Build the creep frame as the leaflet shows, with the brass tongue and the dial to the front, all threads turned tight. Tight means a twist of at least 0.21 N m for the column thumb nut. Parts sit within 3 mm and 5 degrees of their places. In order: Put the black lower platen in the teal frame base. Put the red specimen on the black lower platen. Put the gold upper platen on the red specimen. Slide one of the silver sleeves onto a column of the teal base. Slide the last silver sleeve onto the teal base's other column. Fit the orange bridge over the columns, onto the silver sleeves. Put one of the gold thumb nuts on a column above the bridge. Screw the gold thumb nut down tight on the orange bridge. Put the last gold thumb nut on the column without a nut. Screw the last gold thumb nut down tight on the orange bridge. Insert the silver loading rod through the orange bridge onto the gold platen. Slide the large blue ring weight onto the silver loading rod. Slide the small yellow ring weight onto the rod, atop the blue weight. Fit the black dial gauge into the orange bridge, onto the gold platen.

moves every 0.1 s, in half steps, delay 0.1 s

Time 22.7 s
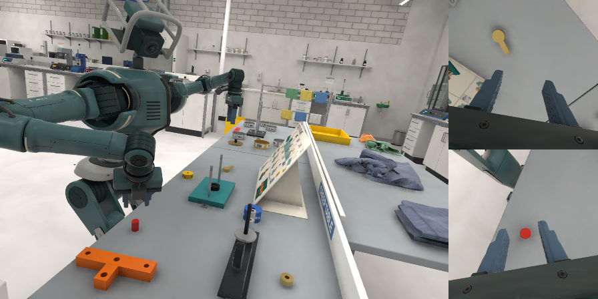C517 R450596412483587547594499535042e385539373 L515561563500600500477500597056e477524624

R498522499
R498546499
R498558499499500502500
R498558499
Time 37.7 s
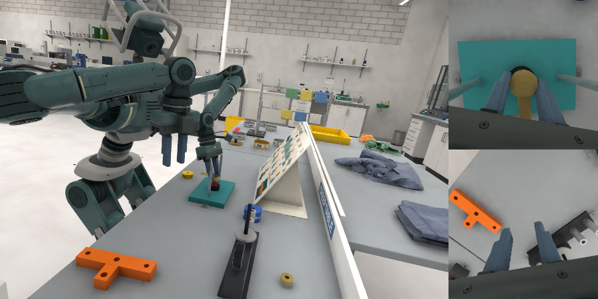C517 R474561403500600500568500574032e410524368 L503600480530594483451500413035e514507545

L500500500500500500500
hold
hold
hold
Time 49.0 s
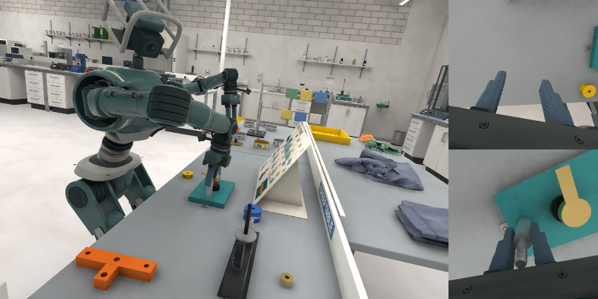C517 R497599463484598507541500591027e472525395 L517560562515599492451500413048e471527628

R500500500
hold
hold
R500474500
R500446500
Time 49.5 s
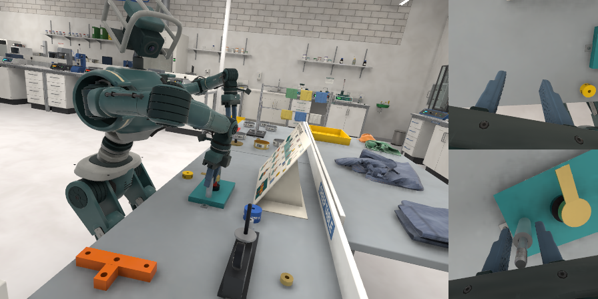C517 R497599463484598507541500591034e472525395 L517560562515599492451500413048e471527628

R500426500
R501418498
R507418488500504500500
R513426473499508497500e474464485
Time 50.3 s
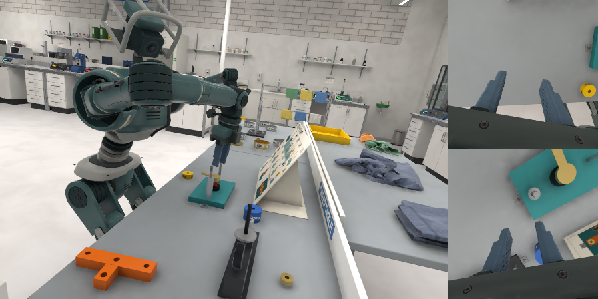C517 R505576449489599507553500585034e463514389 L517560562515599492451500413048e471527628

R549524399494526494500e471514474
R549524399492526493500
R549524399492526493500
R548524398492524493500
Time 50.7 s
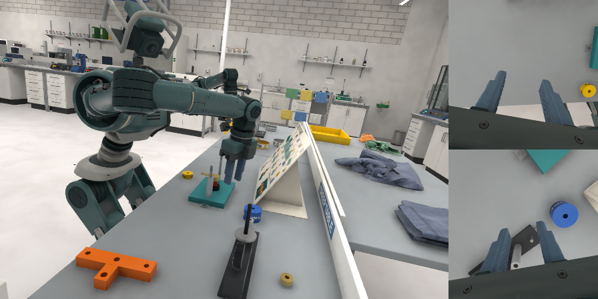C517 R516581427495600505568500573037e457518383 L517560562515599492451500413048e471527628

R544522408494522494500
R538518418494520494500
R529512438496516495500
R519508460498510496500
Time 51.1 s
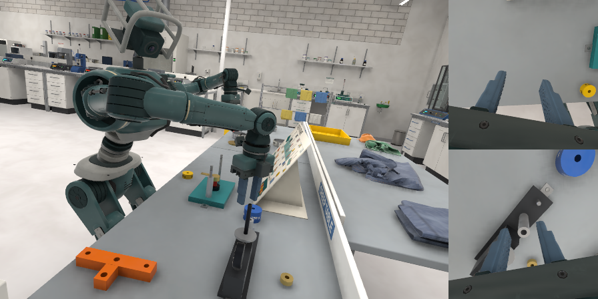C517 R524585410499600502578500562037e455521381 L517560562515599492451500413048e471527628

R511504481497506498500
R504502493
hold
hold
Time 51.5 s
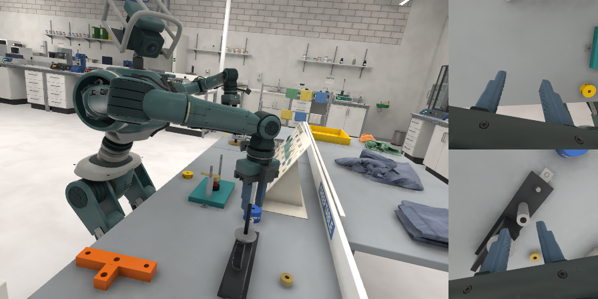C517 R527587404500600500582500558037e455522381 L517560562515599492451500413048e471527628

R500522500
R502546501
R500560500e506518501
R500556500e508518502
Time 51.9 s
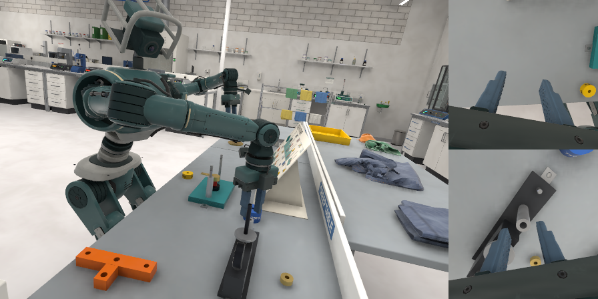C517 R527591404500600500581500558037e456524381 L517560562515599492451500413048e471527628

R500548500e508518502
R500536500e506516501
R500520500e500506500
R500506500
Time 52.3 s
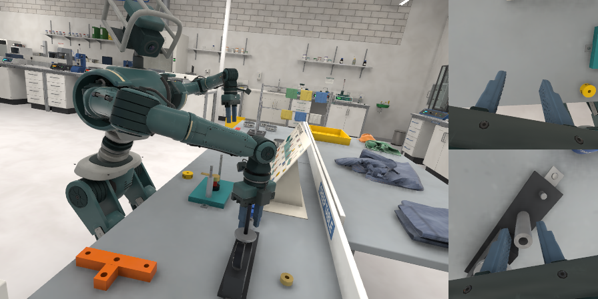C517 R527602404500600500581500558037e457528382 L517560562515599492451500413048e470526628

hold
hold
R500500500500500500475
hold
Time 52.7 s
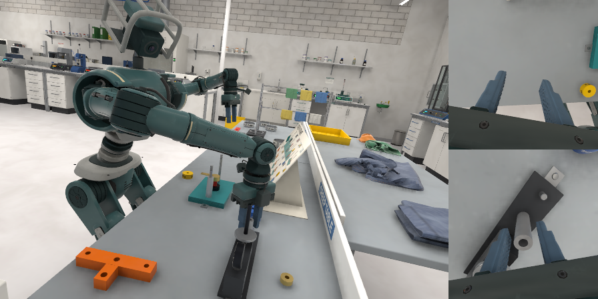C517 R527603404500600500581500558036e457528382 L517560562515599492451500413048e471527628

hold
hold
R500496500
R500478500
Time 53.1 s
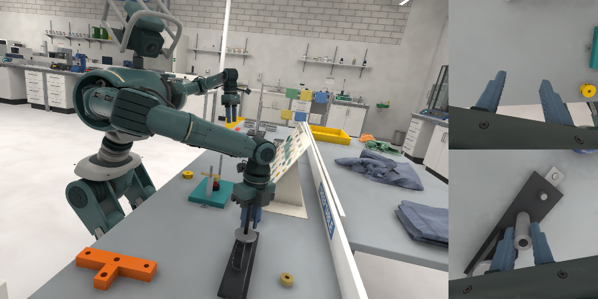C517 R527603404500600500581500558021e457528382 L517560562515599492451500413048e471527628

R500456500
R500440504500498500500
R496434514
R492430537502494501500
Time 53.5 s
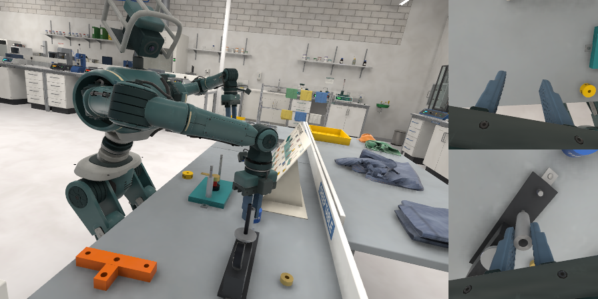C517 R527593405500600500581500559021e456525381 L517560562515599492451500413048e471527628

R487428557500490500500
R484430579500486500500
R481434593500486500500e514462520
R479434599500484500500e519458527
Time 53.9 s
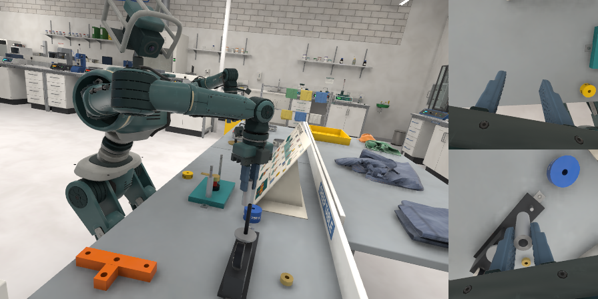C517 R524578419500600500576500565021e456518383 L517560562515599492451500413048e471527628

R479438599502484501500e523462532
R478448605502484501500e528468535
R477460607500484500500e532472540
R477470611500482500500e537474547
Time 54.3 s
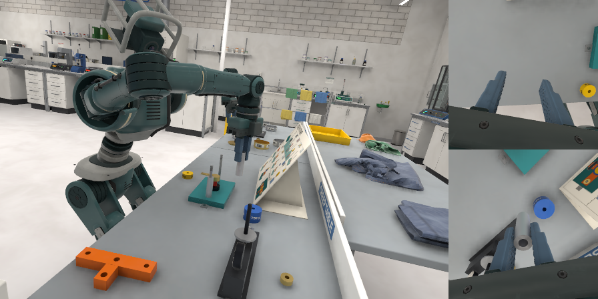C517 R519565441500600500568500573021e461510389 L517560562515599492451500413048e471527628

R476480613500480500500e541480554
R476492613502480501500e542482559
R478500614502482501500e542484566
R477508616500482500500
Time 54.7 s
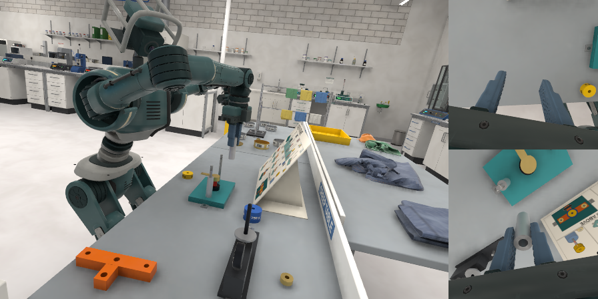C517 R513562465500600500557500582021e470505401 L517560562515599492451500413048e471527628

R477512611500482500500
R479516604500484500500
R483518589503486499500
R486516568503488499500
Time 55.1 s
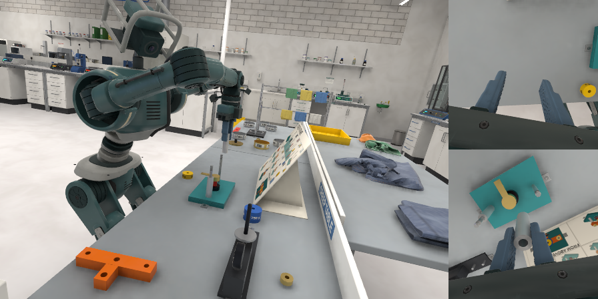C517 R508565488500600499546501589021e479504417 L517560562515599492451500413048e471527628

R489510547500492500500
R495504525500496500500
hold
hold
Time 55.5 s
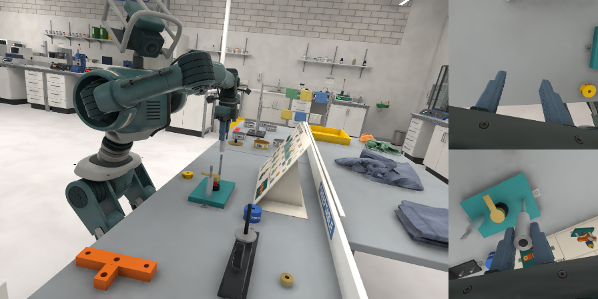C517 R506567497500600500541500591021e482505426 L517560562515599492451500413048e471527628

hold
hold
R501504498
R501510498
R501512498
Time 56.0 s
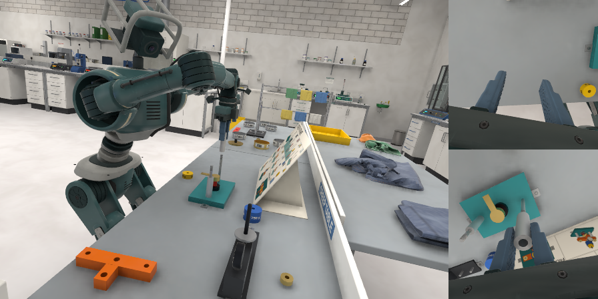C517 R506567497500600500541500591021e482505426 L517560562515599492451500413048e471527628

R502510501
R502510501
R500512500
R500512500
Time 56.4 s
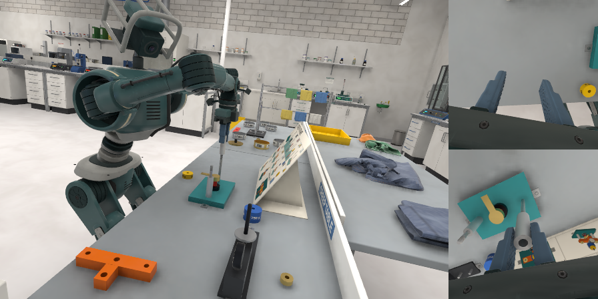C517 R507569497500600500541500591021e483506426 L517560562515599492451500413048e471527628

R500510500e499498502
R500510500
R500510500
R500510500
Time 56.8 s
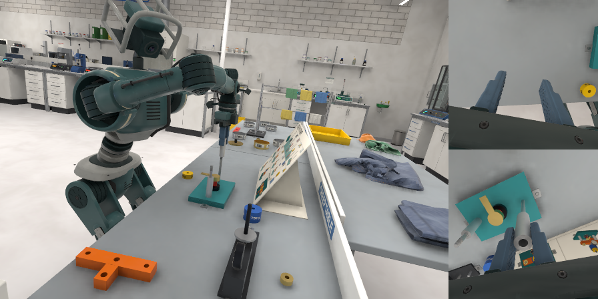C517 R507572497500600500541500591021e483507426 L517560562515599492451500413048e471527628

R500510500
R500510500
R500512500
R500512500
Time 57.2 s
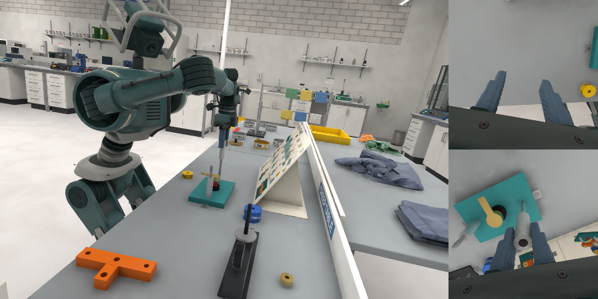C517 R507574497500600500541500591021e483508426 L517560562515599492451500413048e471527628

R500510500
R500506500
hold
hold
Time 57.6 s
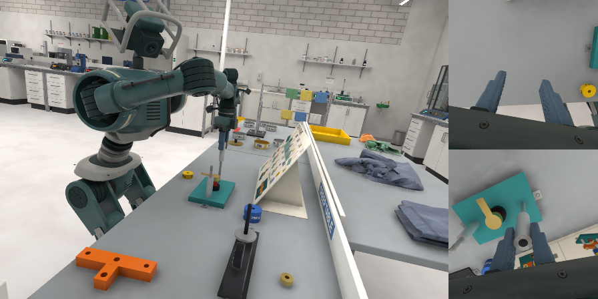C517 R507576497500600500541500591021e484509426 L517560562515599492451500413048e471527628

hold
R500518500
R500538500
R500548500
R500548500
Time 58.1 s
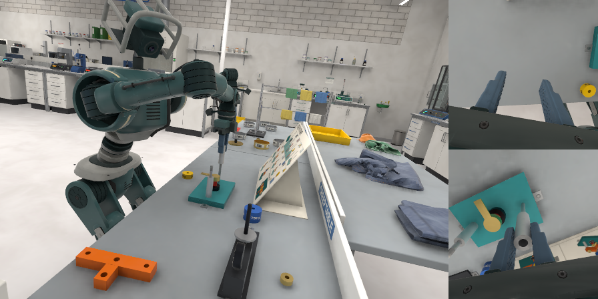C517 R507580497500600500541500591021e484511426 L517560562515599492451500413048e471527628

R500550500
R500550500
R501548498
R500546500
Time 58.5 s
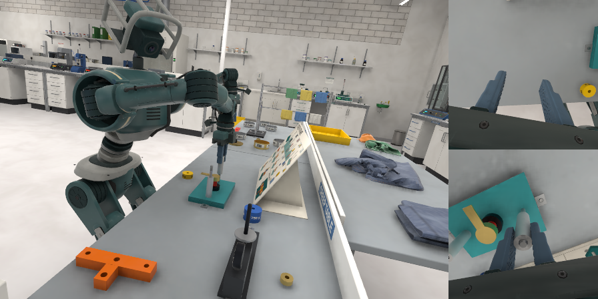C517 R507591497500600500541500591021e486516427 L517560562515599492451500413048e471527628

R502536501
R501526498
R501512498
hold
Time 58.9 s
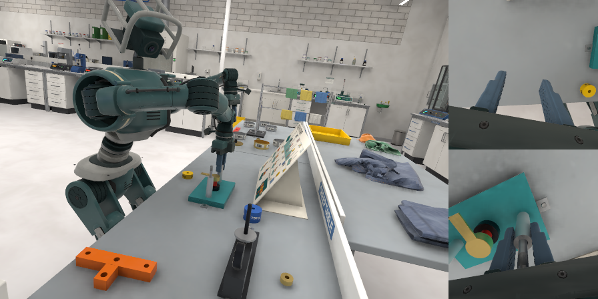C517 R507599497500600500541500591021e487521427 L517560562515599492451500413048e471527628

hold
R500502500500500500513
hold
hold
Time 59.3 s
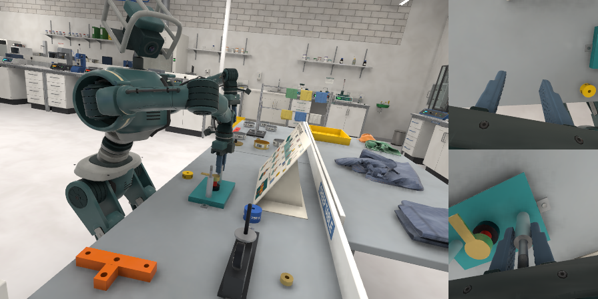C517 R507600497500600500541500591022e487521427 L517560562515599492451500413048e471527628

R500500500
hold
hold
R500470500e496476500
R500440500
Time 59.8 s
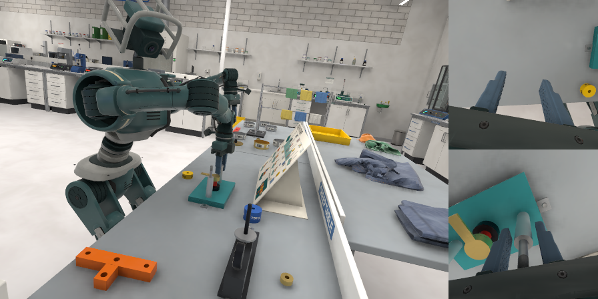C517 R507600497500600500541500591034e487521427 L517560562515599492451500413048e471527628

R500418500
R497416498
R492414486500504500500
R485422466500510500500
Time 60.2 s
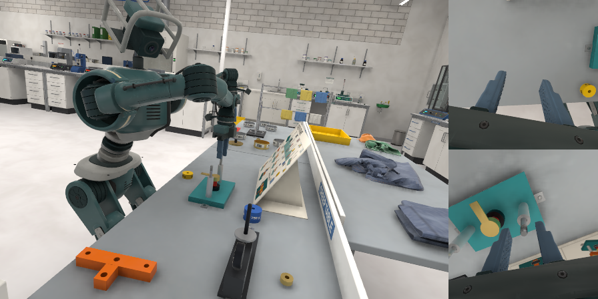C517 R506582496500600500541500591034e485512426 L517560562515599492451500413048e471527628

R471448435500520500500
R459476407499526502503e452476415
R455492395499530502500e441484403
R452496391500532500503e432492403
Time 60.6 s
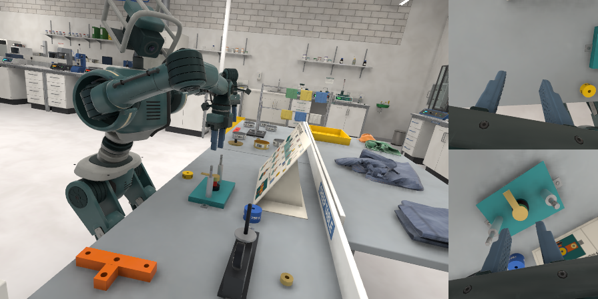C517 R501573483500600500553500585035e477505413 L517560562515599492451500413048e471527628

R450498390500532500500e423500402
R452500391499532502500e417508408
R452504391499532502500e409516415
R452510391499530502503e399526416
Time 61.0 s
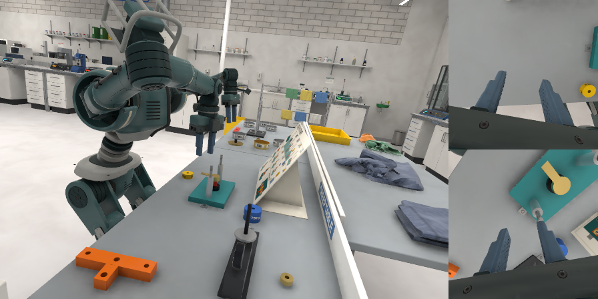C517 R491572460501600500571499570038e461505391 L517560562515599492451500413048e471527628

R451516389499530502500e393534426
R452520391499532502500e386542434
R452524391499532502500e380552444
R454526392500530500503
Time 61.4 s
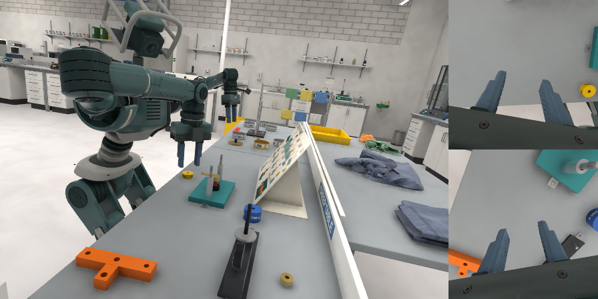C517 R479575434500600501587500549041e437512375 L517560562515599492451500413048e471527628

R454530392497530501500
R452534391497532501500
R451536393499530502500
R453536394499530502503
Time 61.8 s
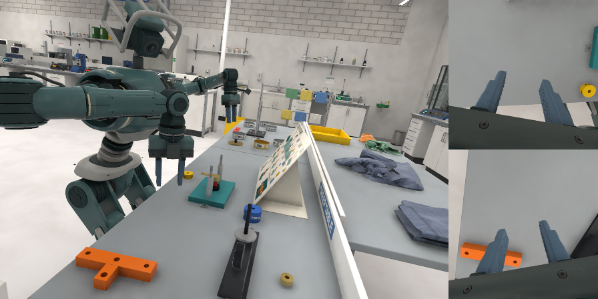C517 R471580414501600500595499531044e410527368 L517560562515599492451500413048e470527628

R453538394499530502500
R453540394499530502500e412556528
R453544394499530502500
R456544396497528501500
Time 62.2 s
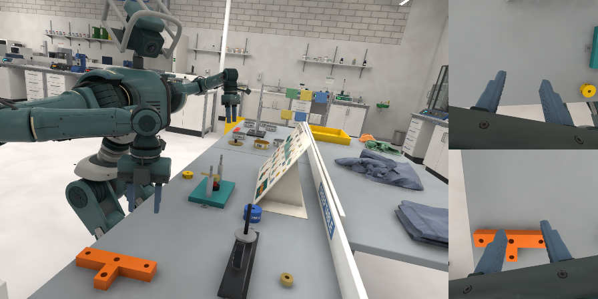C517 R460589388500600501600500506047e388540372 L517560562515599492451500413048e471527628

R457540403497526501500
R461536412497524501503e465520521
R471528435500518500500e478518515
R480520454500514500500
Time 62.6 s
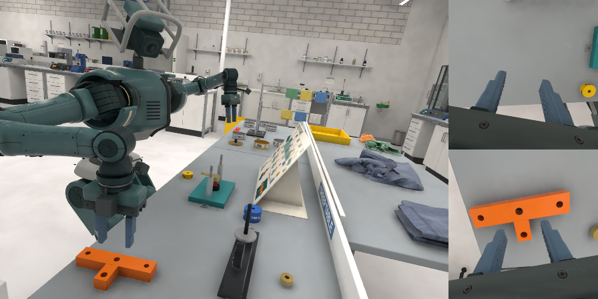C517 R452597371500600500599500489049e377546377 L517560562515599492451500413048e471527628

R491510476
hold
hold
hold
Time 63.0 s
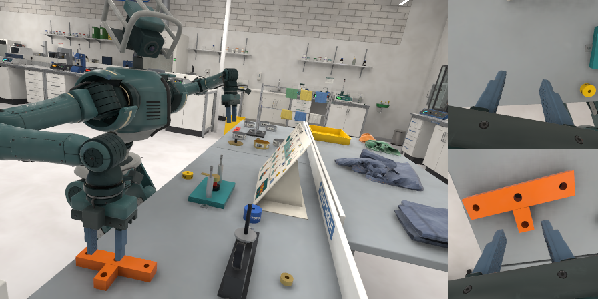C517 R449599364500600500598500483050e375547378 L517560562515599492451500413048e471527628

hold
hold
R500524500
R500546500500498500500
R500556500
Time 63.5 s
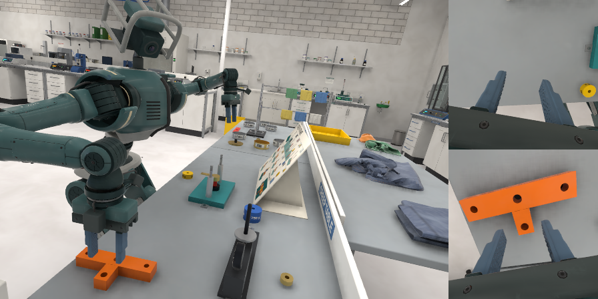C517 R449603365500600500599500483050e375547378 L517560562515599492451500413048e471527628

R501554498
R501546498
R500536500
R500520500
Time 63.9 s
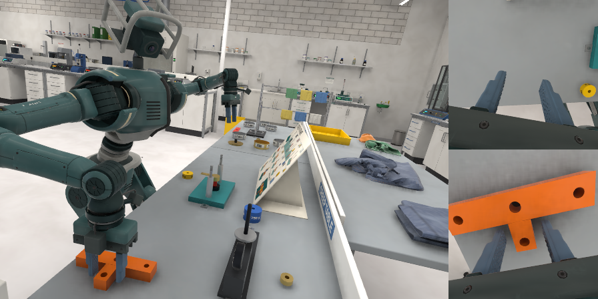C517 R450613364500600500599500484050e376545377 L517560562515599492451500413048e471527628

hold
hold
hold
R500500500500500500466
hold
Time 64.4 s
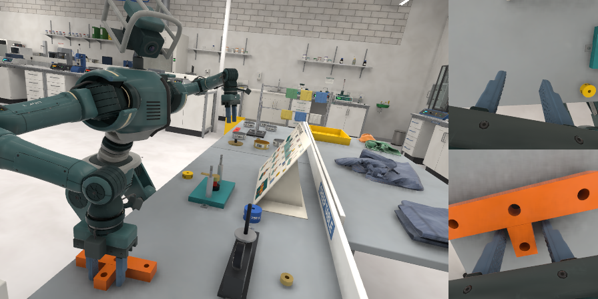C517 R450615364500600500599500484050e377545377 L517560562515599492451500413048e471527628

hold
hold
hold
hold
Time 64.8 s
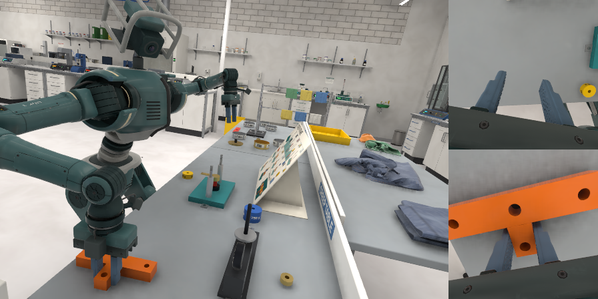C517 R449615364500600500599500484028e377545377 L517560562515599492451500413048e471527628

R501484503
R504458509500504500500
R512436528500512500500
R521424556500522500500
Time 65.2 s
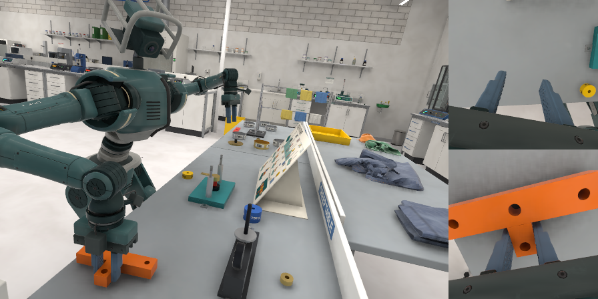C517 R450613365500600500599500483028e376545377 L517560562515599492451500413048e471527628

R529430577500530500500
R535438587500534500500
R536444593503536499500
R537444596503538499500
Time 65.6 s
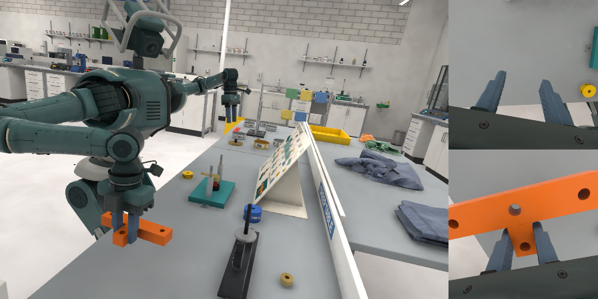C517 R455597380500600499593500463028e380542375 L517560562515599492451500413048e471527628

R537446596501538498500
R537448596501538498500
R538450598503540499500
R539454597503540499500
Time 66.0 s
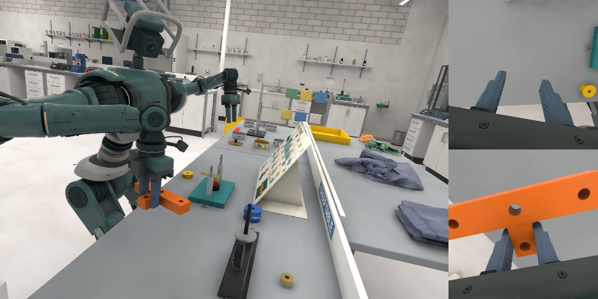C517 R463586401500600499579499438028e394536370 L517560562515599492451500413048e471527628

R540458599501540498500e608436493
R541462600501540498500e613426505
R540468602501540498500e616426519
R540474602503542499500e617434533
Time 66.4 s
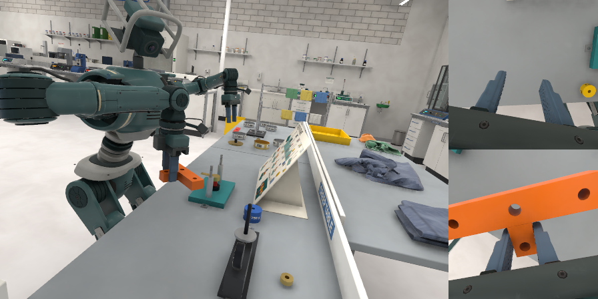C517 R470578422500600499557499418028e418522368 L517560562515599492451500413048e471526628

R544478604504542498500e616438547
R544482607504542498500e614444559
R542488607502542497500e608450569
R542492607501544498500e602456580
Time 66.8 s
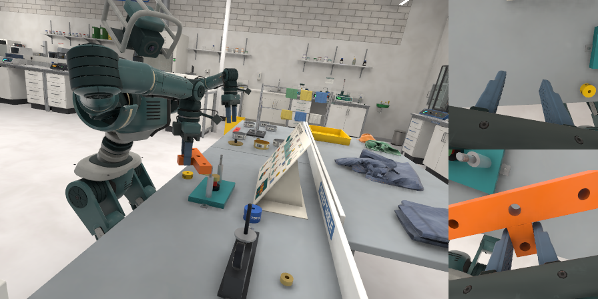C517 R478574443499600499530499405028e443509378 L517560562515599492451500413048e471527628

R543496606501544498500e593464586
R544496607504542498500e583470592
R541498600502540497500
R537504591502538497500
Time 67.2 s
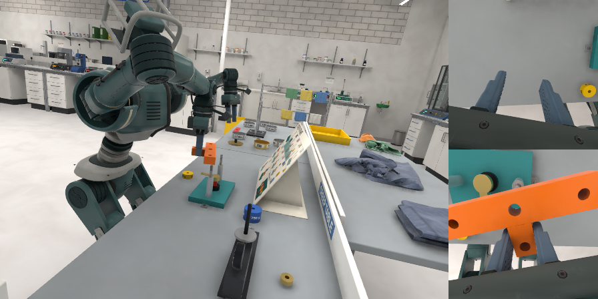C517 R486573463499600499502499400028e464501397 L517560562515599492451500413048e471527628

R529514570501528498500
R521524544501518498500
R513522521501510498500
hold
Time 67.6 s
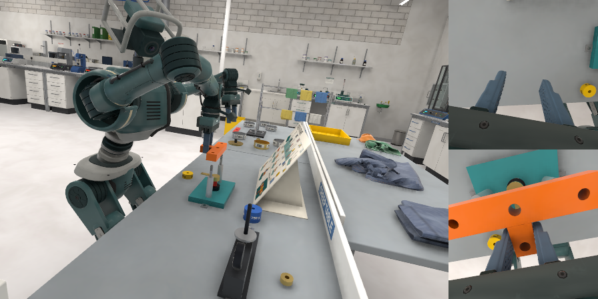C517 R492576481499600499479499402028e474500412 L517560562515599492451500413048e471527628

hold
hold
R500498500
R500500500499500497500
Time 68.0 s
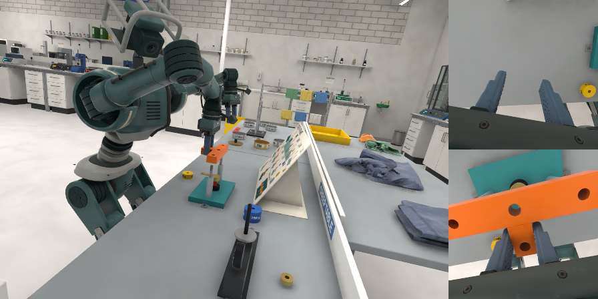C517 R493578482500600500476499403028e475501413 L517560562515599492451500413048e471527628

R498504499
R498506499
R498508499
R498508499
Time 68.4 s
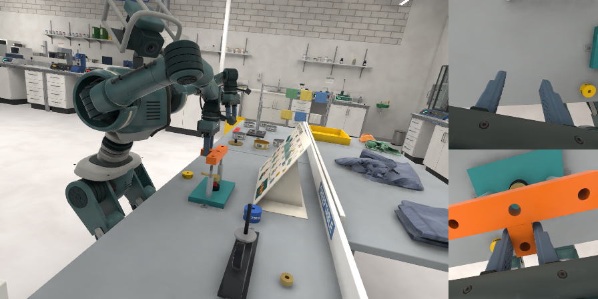C517 R493579482500600499476499403028e475501413 L517560562515599492451500413048e471527628

R498508499
R500508500
R502508501
R500508500
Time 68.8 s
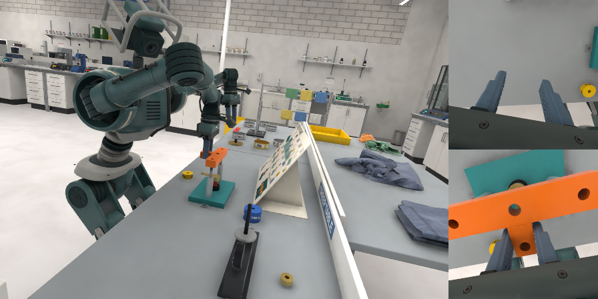C517 R493582482500600499476500403028e476502413 L517560562515599492451500413048e471527628

R500508500
R500508500
R500508500
R500508500
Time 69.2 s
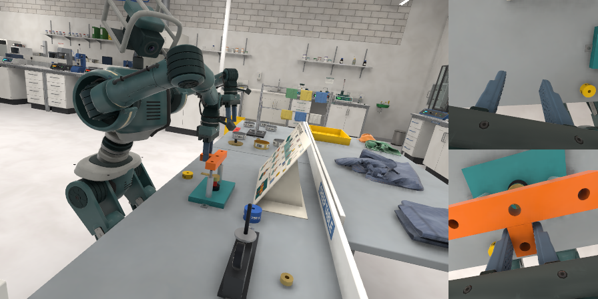C517 R493584482500600499476499403028e477503413 L517560562515599492451500413048e471527628

R500508500
R500508500
R500508500
R500508500
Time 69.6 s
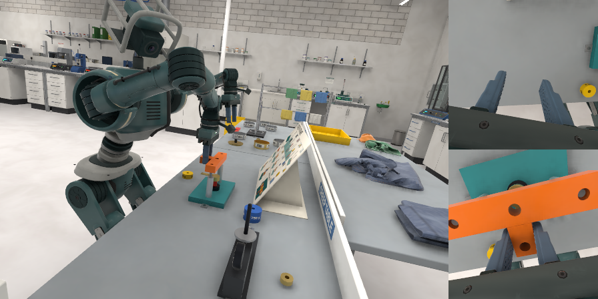C517 R493587482500600500476500403028e477504414 L517560562515599492451500413048e471527628

R500508500
R500508500
R500508500
R500506500
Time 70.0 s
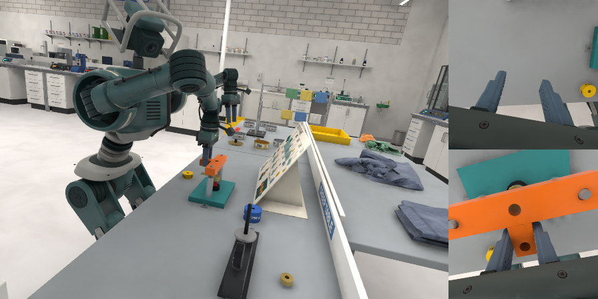C517 R493589482500600499476499403028e478505414 L517560562515599492451500413048e471527628

R500506500
R500508500
R500508500
R500508500
